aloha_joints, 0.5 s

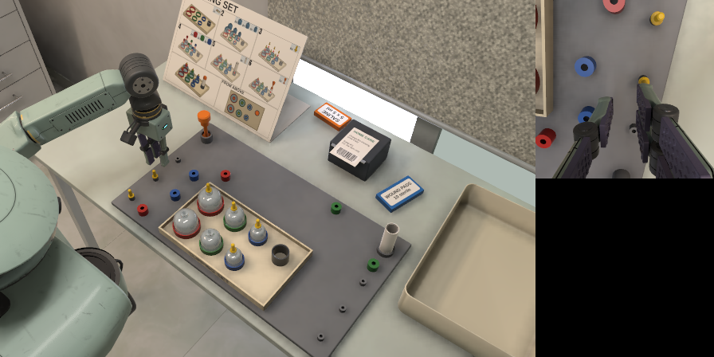R joints -87 106 66 111 65 105 143, 586 186 113, 0 -1 -100, -9 100 -1, 22. Torso joints 598. Base. Camera 59 -514 1044, 52 37 -77, 59 -81 0
[-1.519, 1.857, 1.155, 1.946, 1.130, 1.829, 2.500, 0.18, 0.598, 0.000, 0.000, 0.000]

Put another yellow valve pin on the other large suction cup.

[-1.558, 1.802, 1.207, 1.971, 1.204, 1.804, 2.547, 0.18, 0.598, 0.000, 0.000, 0.000]
